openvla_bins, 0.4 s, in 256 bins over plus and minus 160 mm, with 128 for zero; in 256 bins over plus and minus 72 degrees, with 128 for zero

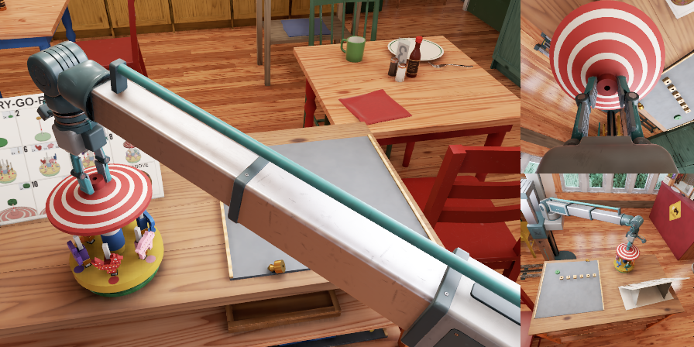R -313 11 859, 1 77 63, 55 -53 65, 30. Base. Camera 1649, -1 -78 -63

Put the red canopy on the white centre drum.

128 131 130 128 128 128 55 128 128 128
